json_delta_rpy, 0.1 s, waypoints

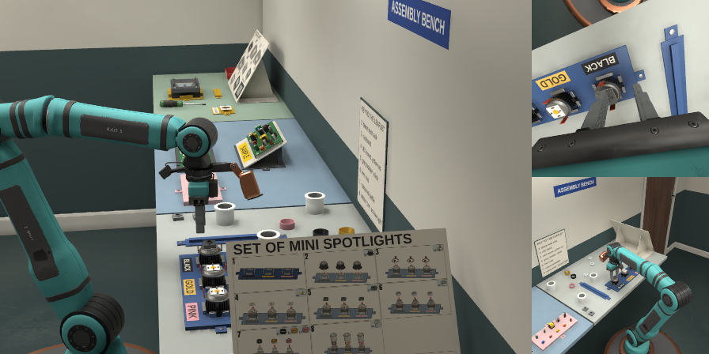R 345 -124 102, 0 0 -100, 18 98 0, 40. Base. Camera 118 -1952 858, 20 92 -33, 98 -21 -1

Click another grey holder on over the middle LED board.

{"arm": {"position": {"x": -23.0, "y": 81.7, "z": -4.4}, "rotation": {"roll": 0.3, "pitch": 0.0, "yaw": -20.0}, "grip": 0.43}, "base": {"forward": 0.3, "left": 0.5, "turn_left": 0.0}}
